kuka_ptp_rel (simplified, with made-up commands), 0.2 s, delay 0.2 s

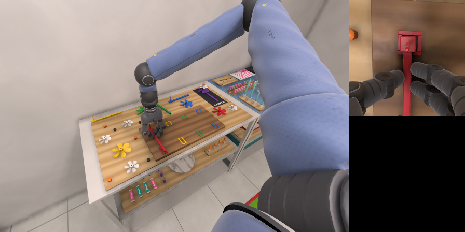R joints 114 37 -127 120 -62 4 -103, 658 -193 55, 3 0 -100, 3 -100 0, 8, tips 0 -15 177, 15 14 177, -15 16 178. Torso joints 632. Base. Head -28 41. Camera 131 -45 659, 66 -35 -66, -47 -89 0

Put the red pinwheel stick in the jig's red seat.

GRIP(0.0)
